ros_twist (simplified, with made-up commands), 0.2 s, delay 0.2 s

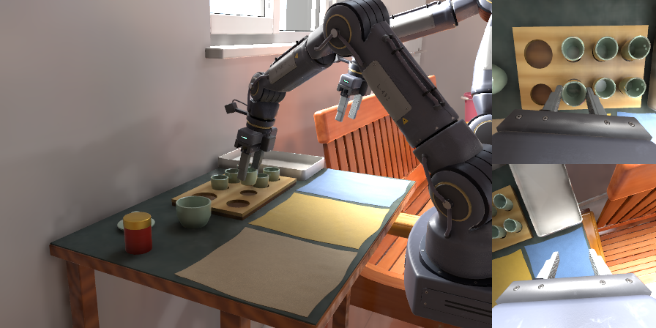R 437 -309 182, 25 -6 -97, -25 -97 -1, 58. L 582 14 72, 24 -3 -97, -11 -99 0, 45. Base. Camera 31 1024 411, 47 -84 -27, -87 -49 0

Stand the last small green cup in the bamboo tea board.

right_twist: {linear: {x: 0.000, y: 0.000, z: 0.000}, angular: {x: 0.00, y: 0.00, z: 0.00}}
right_gripper: {position: 0.058}
left_twist: {linear: {x: 0.000, y: -0.003, z: -0.004}, angular: {x: 0.00, y: 0.00, z: 0.00}}
left_gripper: {position: 0.041}
cmd_vel: {linear: {x: 0.000, y: 0.000}, angular: {z: 0.00}}
